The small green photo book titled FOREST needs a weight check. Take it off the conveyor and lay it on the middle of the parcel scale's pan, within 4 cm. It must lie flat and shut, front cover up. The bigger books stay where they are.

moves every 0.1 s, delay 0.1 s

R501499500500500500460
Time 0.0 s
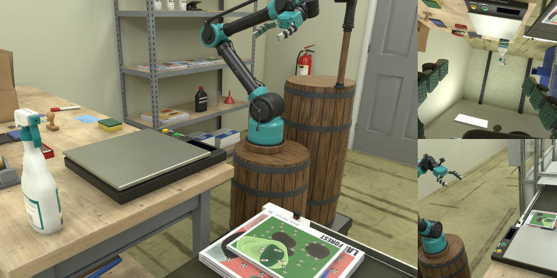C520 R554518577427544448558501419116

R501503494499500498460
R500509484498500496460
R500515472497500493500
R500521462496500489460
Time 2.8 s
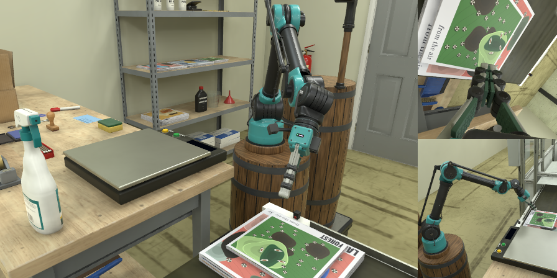C520 R549603435466579449467439428000

R499527477498504496500
R499528482499503498500
R499528485499503498500
R500524489499502498500
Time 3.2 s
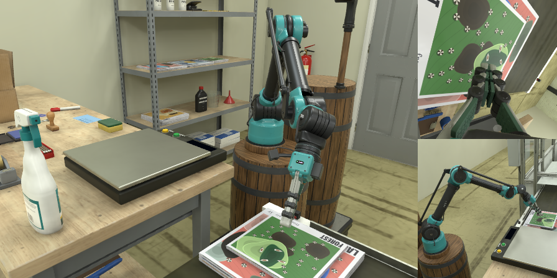C520 R549616424467580450459440432000

R500517492499501499500
R500507497
R500500500
hold
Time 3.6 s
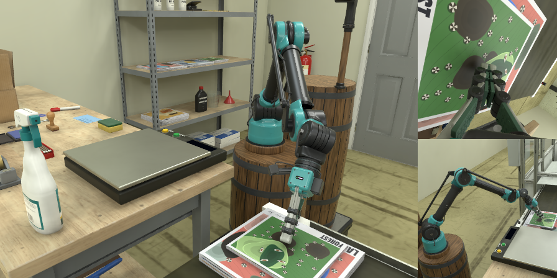C520 R549623421467580449457439433000

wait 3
R500497502
R500496502
hold
hold
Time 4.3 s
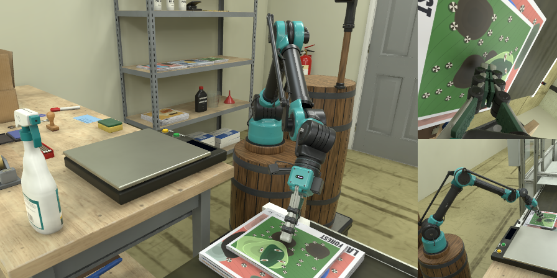C520 R549623422467580449457440433000

hold
R500499501
R500502501
R500503501
R500504501
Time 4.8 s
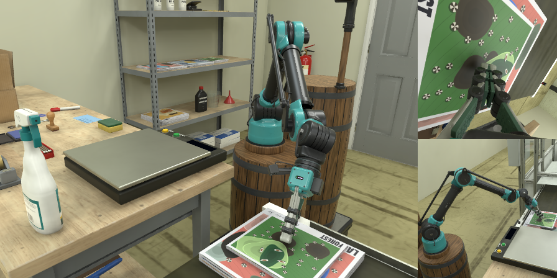C520 R549624421467580449457440433000

R499504502
R499504502
R500504501
R500498501
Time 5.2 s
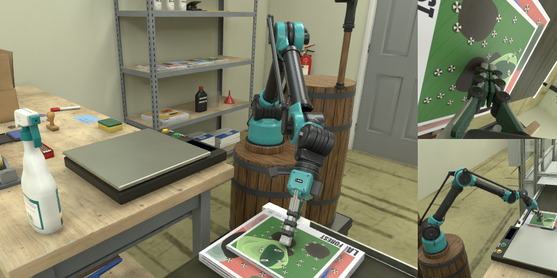C520 R549625422467579449457439433000

R500497501
hold
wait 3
R500500502
R502501503
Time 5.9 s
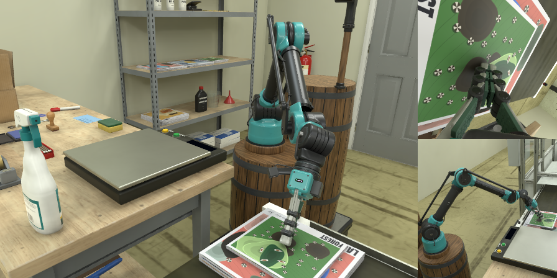C520 R549625422467580449457439433000

R506501507
R511501513
R518500520
R524500524
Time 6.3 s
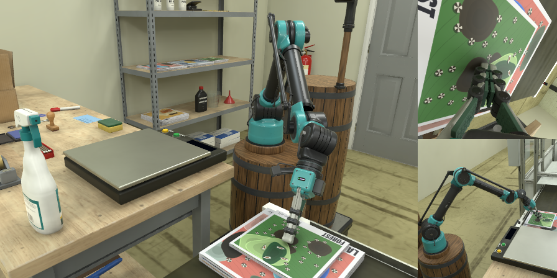C520 R551625425467579449457439433000

R526501526
R524501524
R518501519
R512501512
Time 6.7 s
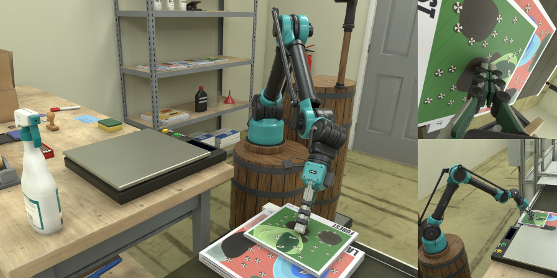C520 R561625435466579449457439434000

R506501507
hold
hold
hold
R502490503499500500500
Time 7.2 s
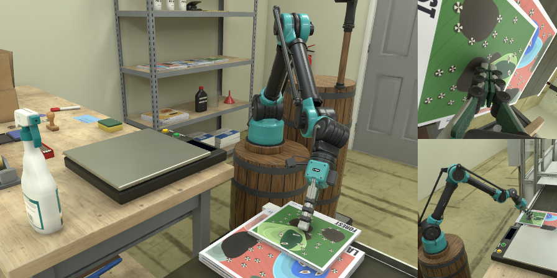C520 R563625437466579449457439433000

R505479505497500501530
R512473512493502504500
R520474520488504508500
R527484527484506511500
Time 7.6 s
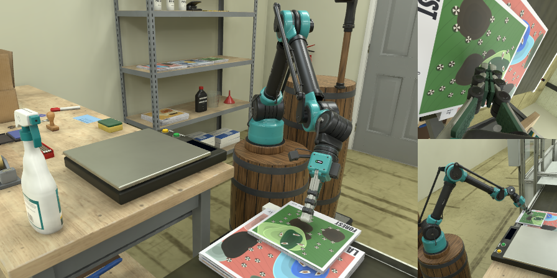C520 R566619439464576446458435437000

R531495531483508513500
R533500532483508514500
R533501531483508514500
R527506527484508514500
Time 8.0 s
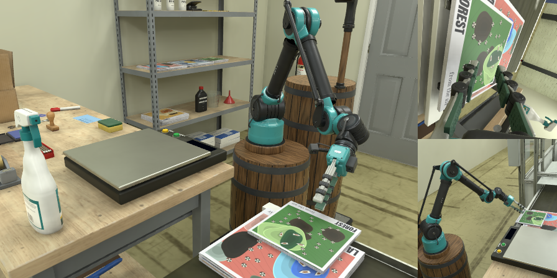C520 R579615451446553434467415459030

R521513521486506514500
R511520512488504511500
R502524503491503508500
R497522498494502506500
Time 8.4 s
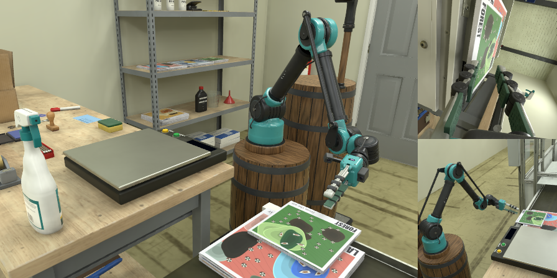C520 R588621460433526430482404481030

R497518498496501504500
R497509500498500502500
hold
R500499501
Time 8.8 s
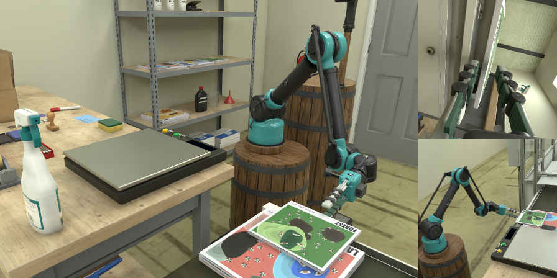C520 R587629459431517430488401488030

hold
hold
hold
R499499500
hold
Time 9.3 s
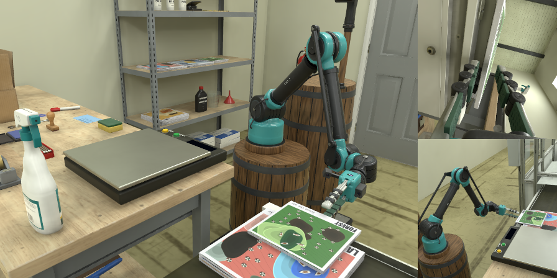C520 R587629459431517430488401488030

hold
hold
R494499495
R488500489
R486500488
